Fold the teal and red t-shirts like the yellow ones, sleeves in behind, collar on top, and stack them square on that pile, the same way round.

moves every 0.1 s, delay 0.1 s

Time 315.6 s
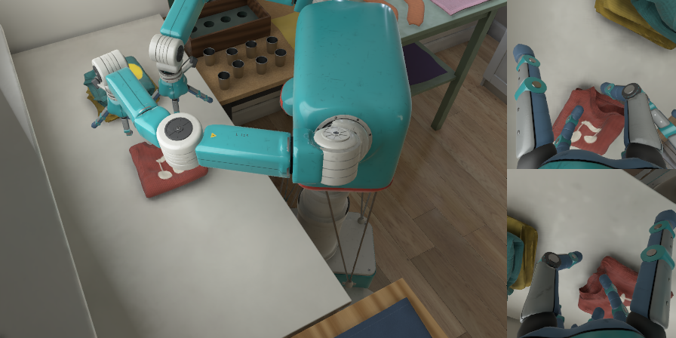C552 R449730490498600510514510401040t500473623i596500609m500526623r410500614e480661550 L418730474498600510487490599040t500527623i592500612m500473623r404500608e465679412

hold
L501499500
hold
R501499500500501500500 L501499500500501500500
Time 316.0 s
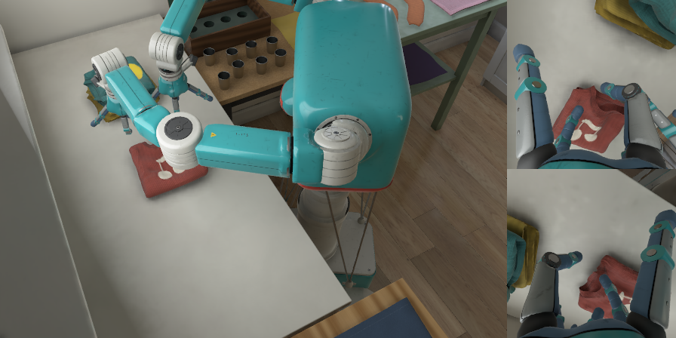C552 R449730490499600510514510401040t500473623i596500609m500526623r410500614e480661550 L418730474498600510487490599040t500527623i592500612m500473623r404500608e465679412

R501498500499502501500 L500498498500503500500
R503498499499503501500 L499498497500506500500
R504497499499505501500 L499497496500508500500
R504497499498505502500 L499497495500509500500
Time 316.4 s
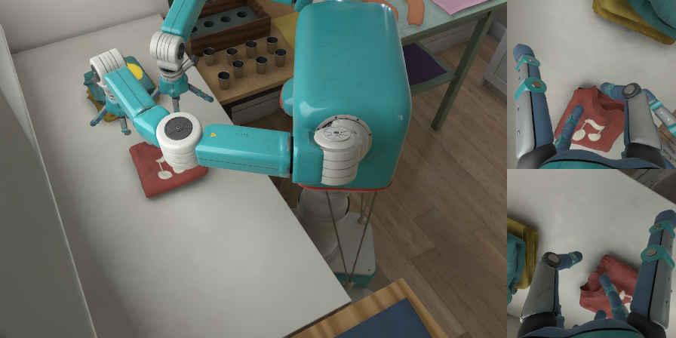C552 R450730490498600509509509401040t500473623i596500609m500526623r410500614e480661550 L417730473499600510495490599040t500527623i592500612m500473623r404500608e464679412

R504498499498505502500 L499497495500510500500
R504498499498506501500 L499498495500511500500
R504498498498506501500 L499498494500511501500
R505498497498506502500 L499498494500512501500
